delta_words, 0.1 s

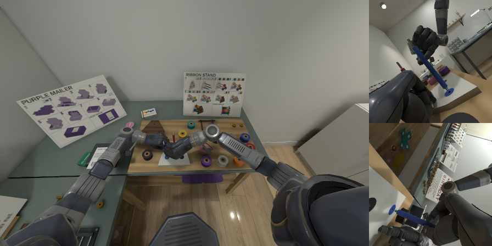R -91 524 316, -82 40 41, -45 0 -90, 0, tips 16 35 124, 16 57 125, 6 45 63, -10 43 56, -22 41 51. L -93 612 365, 65 76 -7, -75 65 9, 0, tips 21 -44 80, 17 -48 124, 6 -44 75, -10 -40 66, -23 -38 59. Base. Camera 641, 0 73 68, 100 0 0

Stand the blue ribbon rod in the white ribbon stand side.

R down 1 away 2 tipaway 0 close 1t502514495i502486495m500500500r500500500l500500500 L right 1 down 11 tipleft 1t500500500i502511495m500500500r500500500l500500500 B500500500
